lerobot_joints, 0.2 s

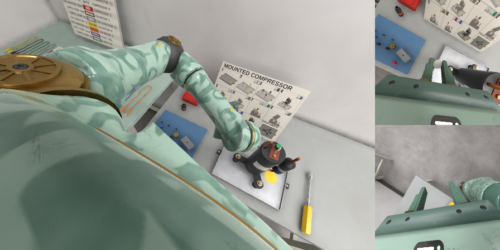R joints 42 80 -51 107 111 -125 8, 327 -515 320, -19 -31 -93, -87 50 1, 55. L joints 72 25 -107 119 80 -121 -7, 374 122 243, 44 26 -86, 51 -86 0, 19. Torso joints 486. Base. Head 44 59. Camera 75 47 748, 37 36 -86, 69 -72 0
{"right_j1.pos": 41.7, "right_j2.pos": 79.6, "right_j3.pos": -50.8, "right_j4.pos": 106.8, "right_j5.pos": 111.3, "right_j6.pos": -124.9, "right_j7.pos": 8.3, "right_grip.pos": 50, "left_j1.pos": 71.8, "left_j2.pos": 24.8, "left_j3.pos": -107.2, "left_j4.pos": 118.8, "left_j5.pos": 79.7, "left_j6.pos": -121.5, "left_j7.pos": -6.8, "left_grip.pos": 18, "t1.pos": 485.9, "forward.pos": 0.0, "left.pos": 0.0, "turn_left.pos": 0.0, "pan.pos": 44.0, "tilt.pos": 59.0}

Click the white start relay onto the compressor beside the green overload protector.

{"right_j1.pos": 41.7, "right_j2.pos": 79.6, "right_j3.pos": -50.8, "right_j4.pos": 106.8, "right_j5.pos": 111.3, "right_j6.pos": -124.9, "right_j7.pos": 8.2, "right_grip.pos": 50, "left_j1.pos": 74.4, "left_j2.pos": 17.2, "left_j3.pos": -105.1, "left_j4.pos": 116.7, "left_j5.pos": 84.5, "left_j6.pos": -123.4, "left_j7.pos": -9.2, "left_grip.pos": 0, "t1.pos": 485.9, "forward.pos": 0.0, "left.pos": 0.0, "turn_left.pos": 0.0, "pan.pos": 43.9, "tilt.pos": 59.0}
